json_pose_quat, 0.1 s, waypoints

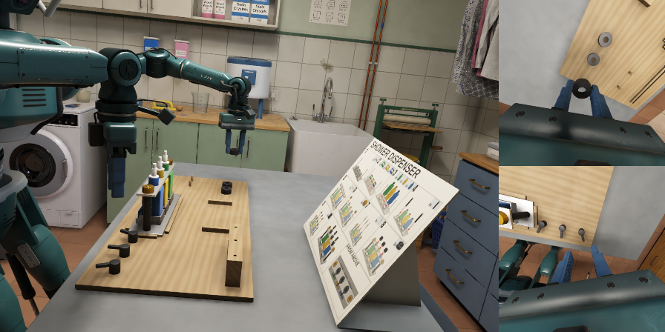R 389 -305 184, 0 -1 -100, 42 -91 1, 35. L 598 299 132, 0 -1 -100, -97 -25 0, 32. Base. Camera 590 -981 426, 5 96 -26, 99 -2 10
{"right": {"position": [0.389, -0.305, 0.184], "rotation": [0.005, 0.977, 0.215, -0.001], "gripper": 0.035}, "left": {"position": [0.598, 0.299, 0.132], "rotation": [0.002, 0.791, -0.612, 0.003], "gripper": 0.032}, "base": [0.000, 0.000, 0.000]}

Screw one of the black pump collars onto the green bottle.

{"right": {"rotation": [0.005, 0.977, 0.212, 0.000]}, "left": {"position": [0.581, 0.278, 0.205], "rotation": [0.003, 0.857, -0.515, 0.002], "gripper": 0.000}}
